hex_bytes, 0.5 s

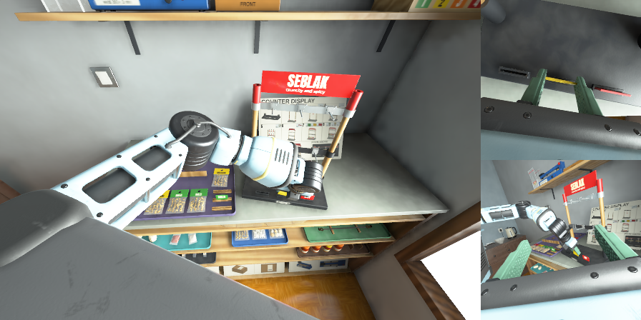R 459 291 95, -70 -18 69, 70 1 71, 101. L 173 521 406, -3 88 47, 97 13 -19, 45. Base. Head 21 42. Camera 585, 0 67 74, 100 0 0

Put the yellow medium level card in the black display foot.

80080080080080080014F7CB81B81B76C8E879DAE7800800800800800
